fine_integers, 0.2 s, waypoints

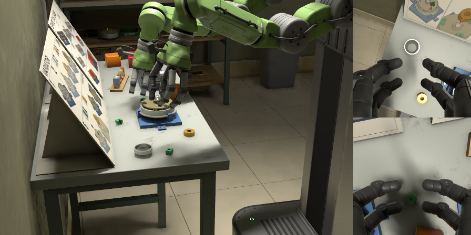R 603 -28 39, 23 -5 -97, -16 -99 1, 27, tips 18 -22 131, 18 22 131, -18 22 131, -18 -22 131. L 571 309 142, 32 11 -94, 33 -95 1, 30, tips 18 23 147, 18 -23 147, -18 -24 147, -18 23 147. Base. Camera 748 1464 605, -17 -90 -40, -98 19 -1
60325,-2846,3861,30769,-2423,3715,2746,1842,-2178,13064,1842,2168,13088,-1842,2176,13056,-1842,-2169,13087,57080,30941,14178,-30022,-5040,-5280,2979,1843,2294,14681,1842,-2285,14656,-1842,-2354,14717,-1842,2279,14703,0,0,0

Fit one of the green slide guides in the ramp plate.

60324,-1884,3978,31305,4124,4089,2731,1842,-2189,13065,1842,2177,13080,-1842,2102,13055,-1842,-2180,13079,57075,30948,14185,-30017,-5040,-5285,2995,1843,2340,14679,1842,-2292,14651,-1842,-2288,14688,-1842,2289,14698,5,7,0
